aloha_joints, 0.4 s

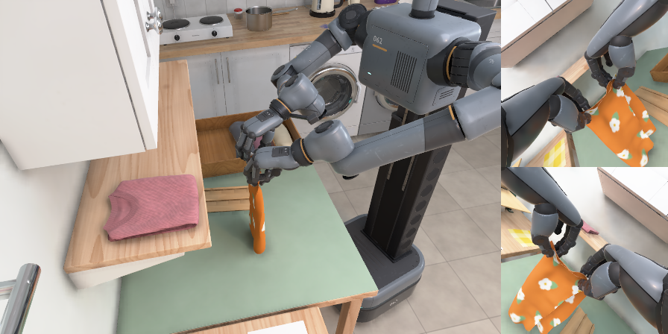R joints 47 25 -53 106 2 -84 67, 623 19 1106, 34 2 -94, 94 1 34, 0, tips 18 42 121, 25 58 124, 6 58 123, -14 43 56. L joints 97 72 -116 106 6 -7 102, 647 106 1105, 26 -22 -94, -77 53 -34, 0, tips 17 -41 122, 24 -57 124, 6 -56 123, -14 -43 56. Torso joints 748. Base. Camera 956 689 1699, -34 -69 -64, -88 47 -5
[1.685, 1.254, -2.031, 1.845, 0.097, -0.122, 1.777, 0.00, 0.017, -0.041, 0.122, 0.024, -0.057, 0.124, 0.006, -0.056, 0.123, -0.014, -0.043, 0.056, 0.821, 0.436, -0.923, 1.849, 0.032, -1.472, 1.178, 0.00, 0.018, 0.042, 0.121, 0.025, 0.058, 0.124, 0.006, 0.058, 0.123, -0.014, 0.043, 0.056, 0.748, 0.000, 0.000, 0.000]

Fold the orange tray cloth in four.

[1.460, 1.305, -1.867, 1.891, -0.040, -0.172, 1.776, 0.00, 0.018, -0.051, 0.118, 0.024, -0.051, 0.122, 0.006, -0.052, 0.122, -0.013, -0.043, 0.056, 0.754, 0.447, -1.002, 1.878, -0.062, -1.442, 1.252, 0.00, 0.019, 0.050, 0.118, 0.024, 0.052, 0.122, 0.006, 0.054, 0.121, -0.013, 0.043, 0.057, 0.749, 0.000, 0.000, 0.000]
